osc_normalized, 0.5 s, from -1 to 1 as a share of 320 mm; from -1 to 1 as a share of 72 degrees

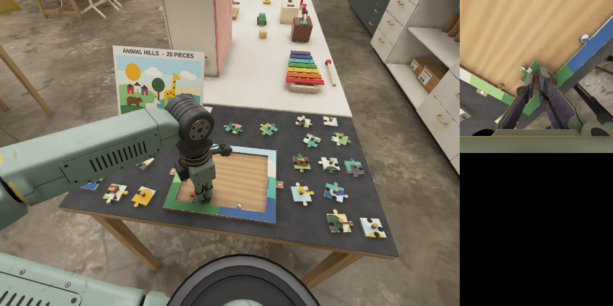R 515 128 34, 0 0 -100, -79 -62 0, 8. Base. Camera 233 12 529, 65 10 -75, 15 -99 0

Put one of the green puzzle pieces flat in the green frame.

[0.000, 0.000, -0.005, 0.000, 0.000, 0.000, 0.56, 0.000, 0.000, 0.000]
